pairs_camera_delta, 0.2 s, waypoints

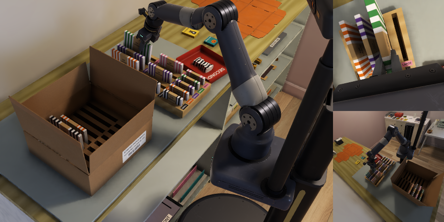R -105 -287 1695, -33 52 79, 59 -54 60, 14. Base. Camera 1121, 6 -71 -70

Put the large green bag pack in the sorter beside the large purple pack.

position x=+1 y=+11 z=+8 rotation rx=+0.0 ry=-0.1 rz=-0.6 grip=-4 | base forward=+0 left=+0 turn_left=+0.0
